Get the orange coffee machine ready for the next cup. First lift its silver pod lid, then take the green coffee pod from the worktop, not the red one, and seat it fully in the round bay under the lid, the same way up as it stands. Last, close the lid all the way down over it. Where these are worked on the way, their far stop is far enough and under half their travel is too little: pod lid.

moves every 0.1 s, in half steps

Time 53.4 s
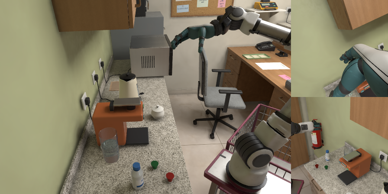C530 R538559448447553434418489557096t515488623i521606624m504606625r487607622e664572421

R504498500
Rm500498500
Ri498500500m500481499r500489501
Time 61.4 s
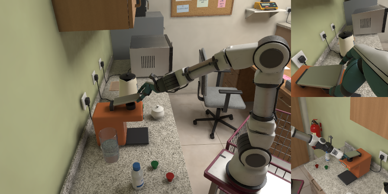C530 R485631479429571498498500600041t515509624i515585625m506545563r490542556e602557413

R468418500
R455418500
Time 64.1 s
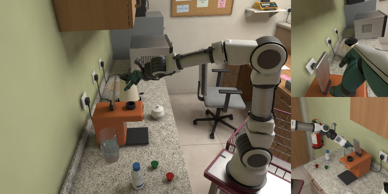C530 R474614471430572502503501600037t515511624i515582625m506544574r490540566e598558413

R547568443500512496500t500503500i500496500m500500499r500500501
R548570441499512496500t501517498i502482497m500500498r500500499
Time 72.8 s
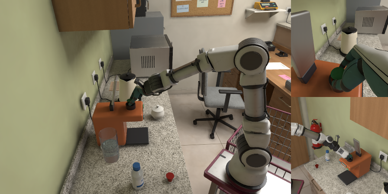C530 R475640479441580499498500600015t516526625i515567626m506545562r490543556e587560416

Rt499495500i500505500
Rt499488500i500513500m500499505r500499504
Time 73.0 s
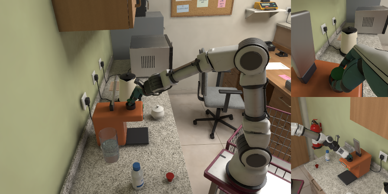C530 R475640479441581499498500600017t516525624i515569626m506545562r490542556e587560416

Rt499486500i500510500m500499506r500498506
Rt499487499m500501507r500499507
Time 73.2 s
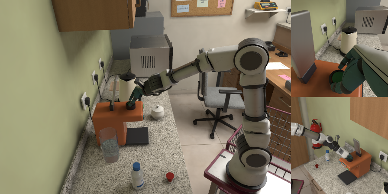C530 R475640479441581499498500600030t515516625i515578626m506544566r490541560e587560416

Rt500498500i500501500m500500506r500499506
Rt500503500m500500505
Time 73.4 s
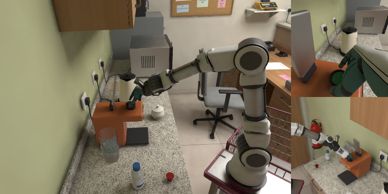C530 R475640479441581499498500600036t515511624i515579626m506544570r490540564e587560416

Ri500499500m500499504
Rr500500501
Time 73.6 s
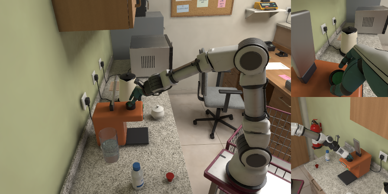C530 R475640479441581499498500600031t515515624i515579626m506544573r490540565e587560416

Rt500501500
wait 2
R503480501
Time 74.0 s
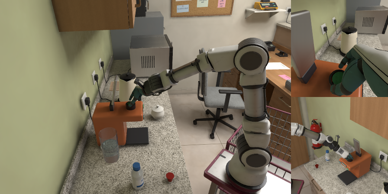C530 R475640479441581499498500600031t515515624i515578626m506543574r490540566e587560416

R502458499t500506500i500494500
R497432499t500512500i500488500
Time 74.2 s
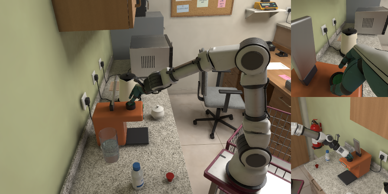C530 R475638479441580499498500600030t515515624i515578626m506543574r490540566e589559416

R492412501501500497500i500488500
R488398502500500496500t500505499i500494499
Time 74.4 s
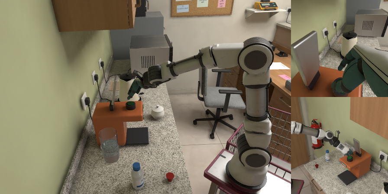C530 R473627479441581499498500600016t515525624i515569626m506543574r490540566e591559416

R485394499t501516496i502483495m500500498r500501498
R485394499501500497500t500503499i500494499m499500500r500501500
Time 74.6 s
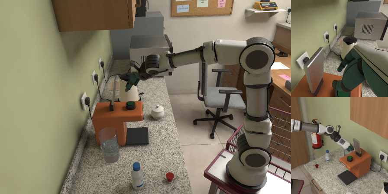C530 R471616479443582499498500600010t515528623i516564624m507543574r490540566e591559416

R478398500500500496500t501513497i502485496m500500498r500500498
R457416500t500493502i499507502m500500502r500499501
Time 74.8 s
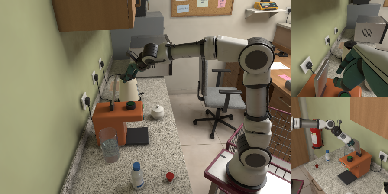C530 R469605479444583499498500600002t515533622i516557623m506543573r490541565e590559416

R435438499t500494502i499508502
R435476499i498511503m500500502
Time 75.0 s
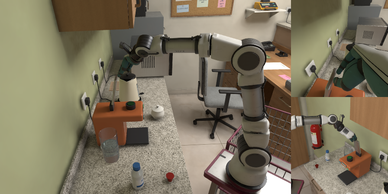C530 R464600479445583499498500600002t516533623i516558623m506543573r490540565e583561418

R449504501
R470520499e471510513
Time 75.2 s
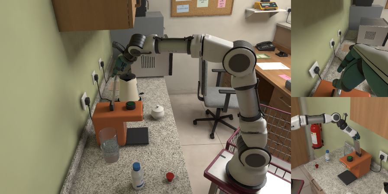C530 R457599479445583499498500600011t515528624i515565625m506544575r490540566e578562419

R487526499
R501518502
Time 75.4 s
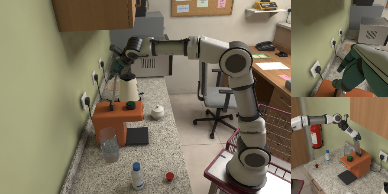C530 R454602479445583499498500600012t515527624i515565625m506544575r490540566e576563420

hold
hold
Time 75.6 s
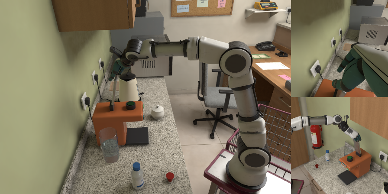C530 R454603479444583499498500600012t515527624i515565625m506544575r490540566e576563420

hold
R519500499
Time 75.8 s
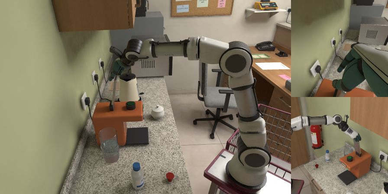C530 R454603479444583499498500600012t515527624i515565625m506544575r490540566e576563420

R539508500
R558518501500500504500
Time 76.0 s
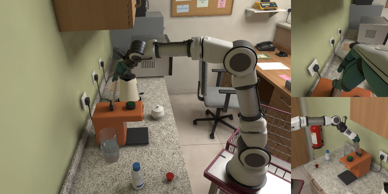C530 R457604479444583499498500600012t516527624i515565625m506544575r490540566e580562419

R574528503499498509500
R582538502500498511500t499501500
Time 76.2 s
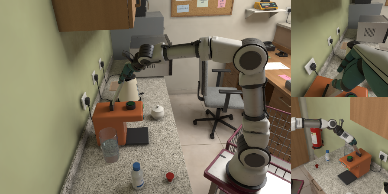C530 R464608479442581498497500600012t516527624i515565625m506544575r490540566e587560417

R581546503501500513500
R574558501501500513500
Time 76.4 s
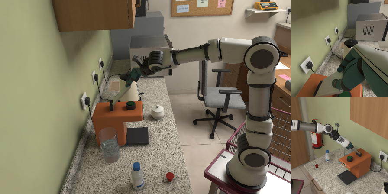C530 R473613479438578499497500600011t516528624i515565625m506544575r490540566e595558415

R565564503499500513500
R552568501498500511500t499500500
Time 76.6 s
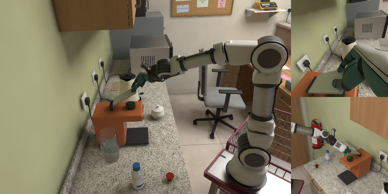C530 R481622480433574498497500600011t515528624i515565625m506544575r490540566e600557414

R541566501500500511500
R527554498498500507500
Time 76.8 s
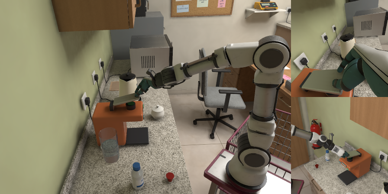C530 R483627480431572498497499600011t515528624i515565625m506544575r490540566e602557413

R514538499500500504500
R506526500
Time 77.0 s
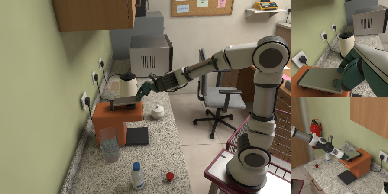C530 R485633479429571498497500600011t515528624i515565625m506544575r490540566e602557413

R504520500
R504518500
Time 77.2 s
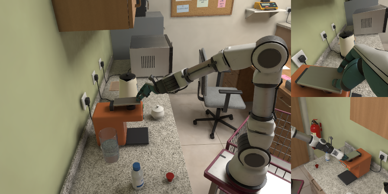C530 R485634479429570498497499600011t516528624i515565625m506544575r490540566e601557414

R504520500
R502518499i499501500
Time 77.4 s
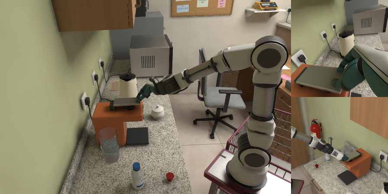C530 R485636479429570498497499600011t517528624i516565625m506543575r490540566e600557414

Rt497499500
Rt496499500
Ri498502500
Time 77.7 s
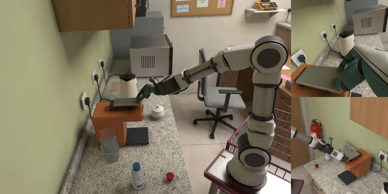C530 R485636479429570499497499600011t517529624i516565625m506543575r490540566e600557414

R503506501t495492500i498508500
R503492501t494477499i497523499
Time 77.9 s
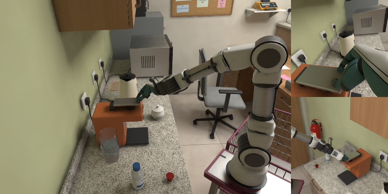C530 R485636479429570498497499600011t517529624i516565625m506543575r490540566e600557414

R507470502t494472499i497528499
R520438503t495473498i498524498
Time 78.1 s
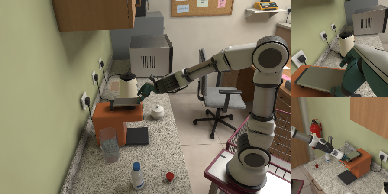C530 R486632480429571498497500600044t512507624i513588625m506543575r490540566e601557413

R537412503t501493500i501504500
R548410501t503504501i502495501
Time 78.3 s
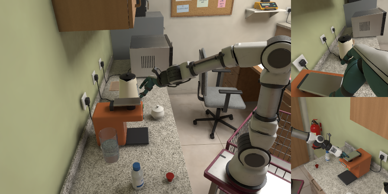C530 R489625480429571499497500600054t512500623i513593624m506543575r490540566e608557411

R549416500t503508501
R539438502i501496501
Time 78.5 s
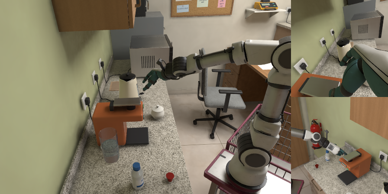C530 R495614480429571498497500600044t515507624i515587625m506543575r490540566e615557410

R529458502
R515480501
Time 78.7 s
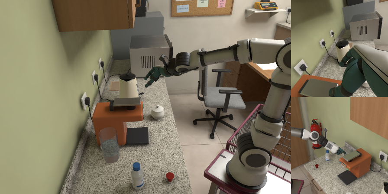C530 R497611480429571498497500600042t515508624i515586626m506543575r490540566e619557409

R506490500
hold
